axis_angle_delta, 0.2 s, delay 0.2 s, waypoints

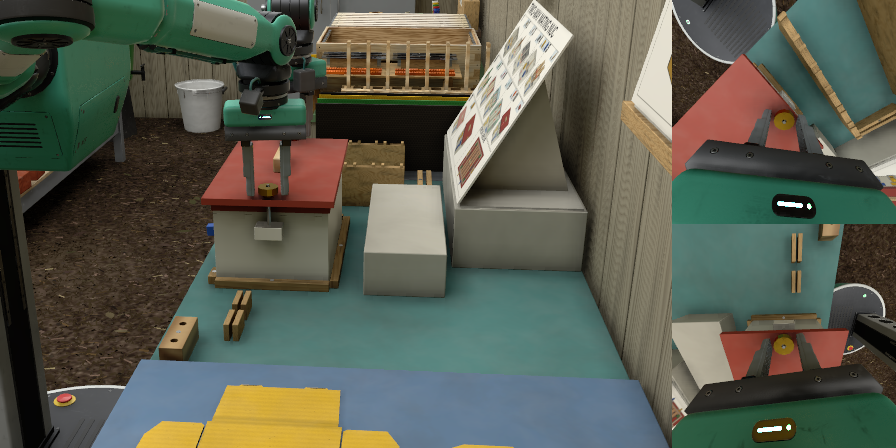R 460 -240 945, 0 0 -100, -99 -15 0, 37. L 460 57 945, 0 0 -100, 76 66 0, 37. Base. Camera 652 -1400 1344, -8 93 -36, 100 8 0

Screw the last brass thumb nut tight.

right position: -0.1 0.1 0.1; rotation: -0.01 -0.01 1.00 50.6
left position: -0.1 0.2 0.0; rotation: 0.01 0.00 1.00 50.8
base: 0.0 0.0 0.0
